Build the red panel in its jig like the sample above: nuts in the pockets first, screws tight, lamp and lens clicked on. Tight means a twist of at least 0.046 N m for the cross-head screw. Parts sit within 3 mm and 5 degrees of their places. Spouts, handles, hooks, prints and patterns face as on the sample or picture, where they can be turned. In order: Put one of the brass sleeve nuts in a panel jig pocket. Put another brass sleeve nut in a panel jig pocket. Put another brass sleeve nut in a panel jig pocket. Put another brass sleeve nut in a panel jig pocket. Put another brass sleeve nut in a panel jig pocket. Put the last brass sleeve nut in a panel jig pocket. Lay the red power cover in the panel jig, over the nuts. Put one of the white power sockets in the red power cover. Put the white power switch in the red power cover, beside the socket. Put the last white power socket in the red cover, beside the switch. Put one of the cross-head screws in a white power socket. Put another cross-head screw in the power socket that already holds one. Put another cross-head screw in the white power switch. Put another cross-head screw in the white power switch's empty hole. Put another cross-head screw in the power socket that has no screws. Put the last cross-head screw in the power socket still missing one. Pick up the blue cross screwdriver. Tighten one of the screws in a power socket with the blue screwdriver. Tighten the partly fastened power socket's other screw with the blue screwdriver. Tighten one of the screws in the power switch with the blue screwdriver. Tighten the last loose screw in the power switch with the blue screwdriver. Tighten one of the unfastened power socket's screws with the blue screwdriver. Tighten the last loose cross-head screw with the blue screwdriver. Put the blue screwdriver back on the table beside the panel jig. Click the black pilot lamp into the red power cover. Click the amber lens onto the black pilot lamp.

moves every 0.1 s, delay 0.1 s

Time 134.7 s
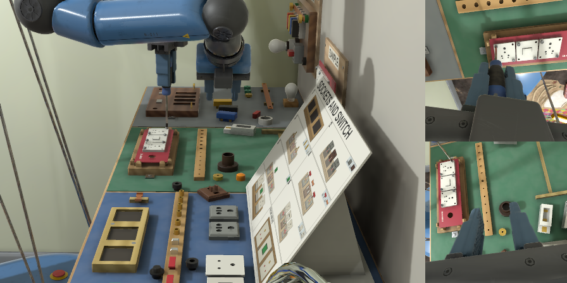C520 R507588551499574567600500502037e430543530 L476597603500600500461500408022e406548640

L499503500499559500500
L499503500499559499500
L499503500500559499500
L499503500500558500500
L499503500500558500500
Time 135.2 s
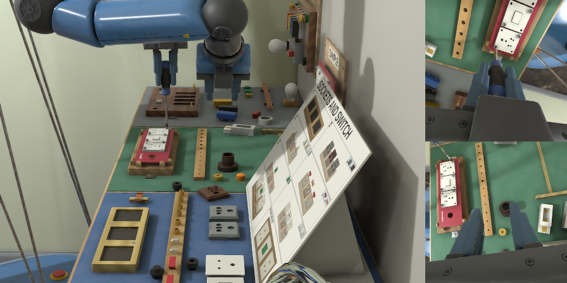C520 R507588551499574567600500502037e430543530 L475597603500600500400500495022e405548640

L499503500499559500500
L499503501499559500500
L499503501499559500500
L500503501500555500500
L500503500500534500500
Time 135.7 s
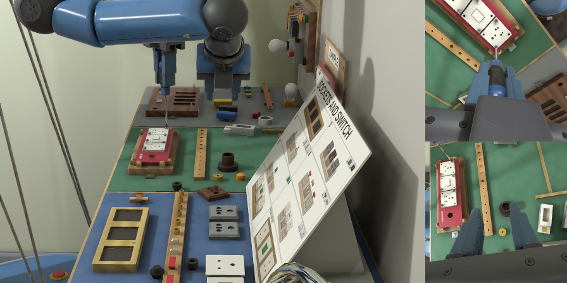C520 R507588551499574567600500502037e430543530 L475597603500600500451500587022e405548641

L500503500500512500500
hold
hold
L500496500499475500500
L500491500499450500500
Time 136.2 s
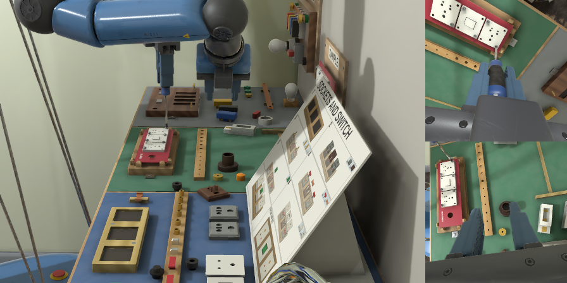C520 R507588551499574567600500502037e430543530 L475597603500600500465500594022e405548640

L501492500500442500500
L501497499500442500500
L500499499500442500500
L500500500500442500500
L500500500500442500500
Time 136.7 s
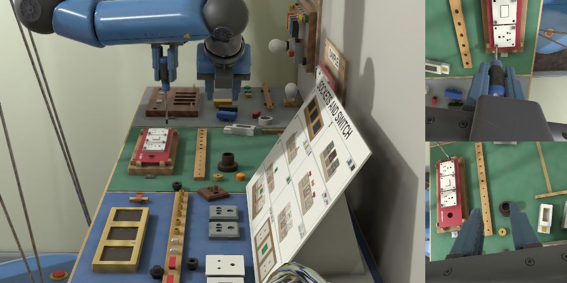C520 R507588551499574567600500502037e430543530 L475595603500600500401500510022e405548640

L501500500500441500500
L501500500500441500500
L500500501500442500500
L500500501500442500500
L500501501499442500500
